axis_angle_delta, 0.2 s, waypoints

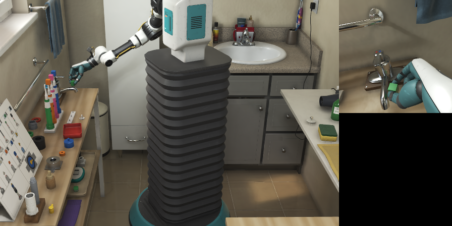R 402 -519 91, 53 46 -71, 65 -76 0, 6, tips 15 31 124, 16 59 126, 7 45 63, -10 42 56, -22 42 51. Base. Camera 936 1778 1040, -39 -80 -44, -90 44 0

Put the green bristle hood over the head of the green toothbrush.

position: 0.1 0.7 1.1; rotation: 0.20 -0.10 -0.97 2.6; gripper: 0.0; thumb: 0.1 1.3 -0.4; index: 0.2 -1.2 -0.4; middle: 0.0 0.0 0.0; ring: -0.1 0.2 -0.1; little: 0.1 -0.1 0.1
base: 0.0 0.0 0.0
